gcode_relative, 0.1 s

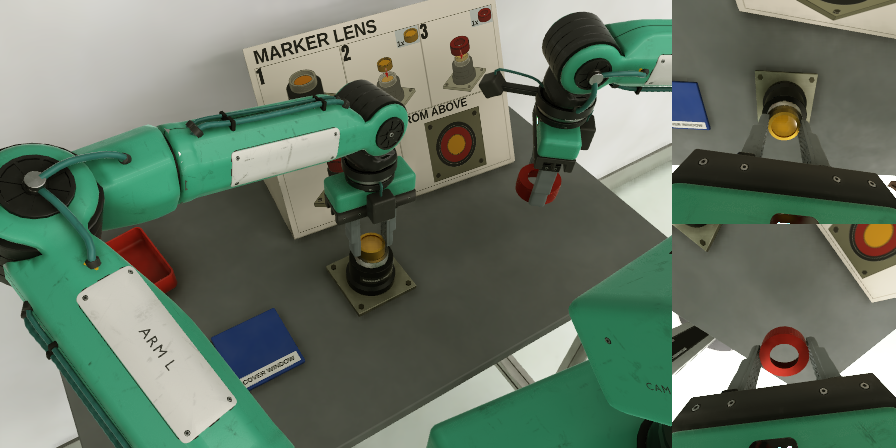R 462 -199 142, 1 0 -100, 84 -54 0, 57. L 493 43 90, -9 0 -100, 0 -100 0, 38. Camera 10 278 757, 61 -23 -76, -38 -93 -2

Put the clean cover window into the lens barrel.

T1 G91 G1 X0.0 Y0.0 Z0.0 A0.0 B0.0 C0.0 S47.2
T2 G91 G1 X-1.2 Y-0.4 Z-1.2 A0.0 B-1.6 C0.0 S28.0
